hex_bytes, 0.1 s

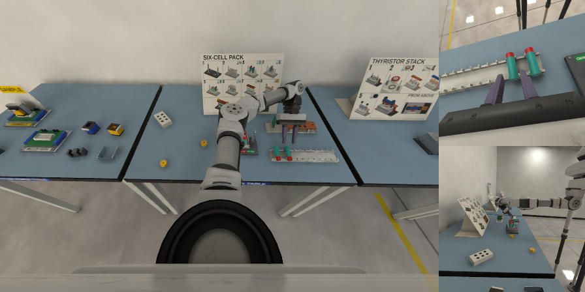R 314 529 425, -2 70 -71, -100 0 3, 32. Base. Head 0 53. Camera 1408, 0 80 60, 100 0 0

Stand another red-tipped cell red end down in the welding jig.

7FB8017FB800800800B63800800800800800
